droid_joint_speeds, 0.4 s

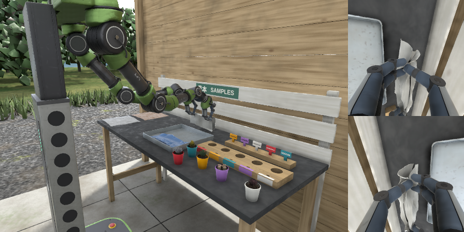R joints -13 34 63 -19 -36 -159, 807 -86 932, 39 0 -92, -92 -1 -39, 0, tips 0 6 141, 12 18 144, -12 16 145. L joints -14 33 65 -21 -37 -157, 800 85 932, 39 0 -92, 92 0 39, 0, tips 0 4 141, 12 -7 144, -12 -7 144. Torso joints 654. Base. Camera -246 -1122 1320, 57 78 -25, 81 -59 -1

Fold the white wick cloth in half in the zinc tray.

[-0.01, -0.08, 0.05, -0.06, 0.05, 0.06, 1.00, 0.000, 0.000, 0.000, 0.000, 0.000, 0.000, 0.000, 0.000, 0.000, -0.02, -0.09, 0.06, -0.09, 0.04, 0.08, 1.00, 0.000, 0.000, 0.000, 0.000, 0.000, 0.000, 0.000, 0.000, 0.000, 0.000, 0.000, 0.000, 0.000]
